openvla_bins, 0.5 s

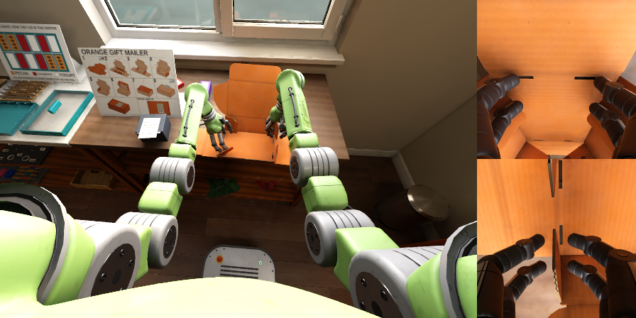R 172 -118 823, 0 53 85, -99 -11 7, 26, tips 18 -21 147, 18 21 147, -18 21 146, -18 -21 147. L -60 -87 840, 36 54 76, 15 -84 52, 85, tips 18 51 146, 18 -51 146, -18 -50 147, -18 50 146. Base. Head 4 59. Camera 698, 0 -52 -86

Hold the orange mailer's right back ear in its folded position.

128 130 131 128 128 128 35 128 131 128 128 124 128 128 125 128 128 132 128 128 128 128 128 128 128 142 128 127 129 128 129 128 128 128 128 128 128 129 128 128 128 128 128
